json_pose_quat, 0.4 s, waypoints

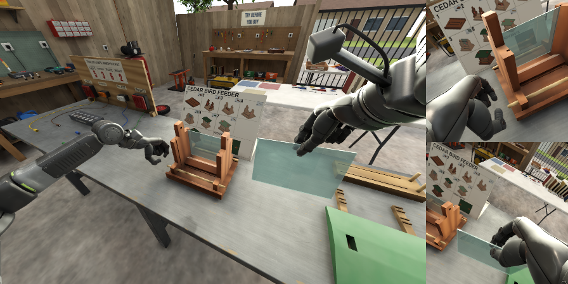R 402 -116 290, 1 25 -97, 98 -21 -4, 0, tips 15 40 124, 24 53 125, 7 53 125, -10 43 56, -22 42 50. L 521 315 68, -8 -30 -95, -97 25 0, 8, tips 18 -30 106, 18 -63 108, 7 -43 74, -10 -40 66, -22 -39 59. Base. Head 11 31. Camera 131 19 492, 78 17 -60, 19 -98 -2
{"right": {"position": [0.402, -0.116, 0.290], "rotation": [0.094, -0.774, -0.621, -0.084], "gripper": 0.000, "thumb": [0.015, 0.040, 0.124], "index": [0.024, 0.053, 0.125], "middle": [0.007, 0.053, 0.125], "ring": [-0.010, 0.043, 0.056], "little": [-0.022, 0.042, 0.050]}, "left": {"position": [0.521, 0.315, 0.068], "rotation": [0.124, 0.603, -0.782, 0.094], "gripper": 0.008, "thumb": [0.018, -0.030, 0.106], "index": [0.018, -0.063, 0.108], "middle": [0.007, -0.043, 0.074], "ring": [-0.010, -0.040, 0.066], "little": [-0.022, -0.039, 0.059]}, "base": [0.000, 0.000, 0.000], "head": [0.196, 0.549]}

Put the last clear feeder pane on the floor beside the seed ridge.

{"right": {"position": [0.458, 0.019, 0.324], "rotation": [0.086, -0.780, -0.608, -0.120], "thumb": [0.017, 0.057, 0.117], "index": [0.022, 0.046, 0.122], "middle": [0.006, 0.045, 0.121], "ring": [-0.010, 0.042, 0.056]}, "left": {"position": [0.521, 0.316, 0.068], "index": [0.017, -0.063, 0.108], "middle": [0.007, -0.043, 0.075]}}
